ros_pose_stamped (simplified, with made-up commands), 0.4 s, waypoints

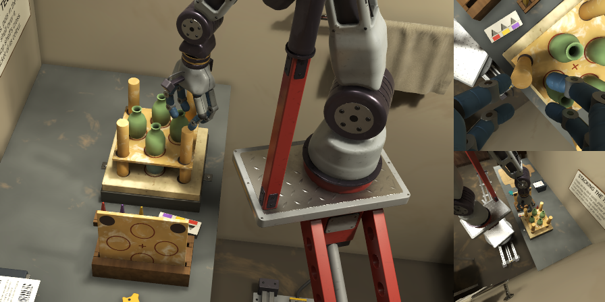R 414 299 1024, -3 4 -100, 84 54 0, 36, tips 19 -26 146, 18 26 146, -18 25 146, -18 -25 146. Base. Camera -679 616 2054, 66 -25 -70, -27 -96 9
pose: {position: {x: 0.4141, y: 0.2988, z: 1.0239}, orientation: {x: -0.479, y: -0.877, z: -0.012, w: 0.021}}
gripper: {position: 0.0356}
thumb: {thumb_x: 0.0185, thumb_y: -0.0259, thumb_z: 0.1462}
index: {index_x: 0.0184, index_y: 0.0257, index_z: 0.1463}
middle: {middle_x: -0.0184, middle_y: 0.0255, middle_z: 0.1462}
ring: {ring_x: -0.0184, ring_y: -0.0254, ring_z: 0.1461}
base: {forward: 0.0000, left: 0.0000, turn_left: 0.000}

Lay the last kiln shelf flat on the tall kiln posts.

pose: {position: {x: 0.4264, y: 0.3588, z: 1.0623}, orientation: {x: -0.592, y: -0.806, z: -0.007, w: 0.012}}
gripper: {position: 0.0230}
thumb: {thumb_x: 0.0185, thumb_y: -0.0189, thumb_z: 0.1452}
index: {index_x: 0.0184, index_y: 0.0160, index_z: 0.1443}
middle: {middle_x: -0.0184, middle_y: 0.0158, middle_z: 0.1442}
ring: {ring_x: -0.0184, ring_y: -0.0167, ring_z: 0.1441}
base: {forward: -0.0002, left: 0.0000, turn_left: 0.000}
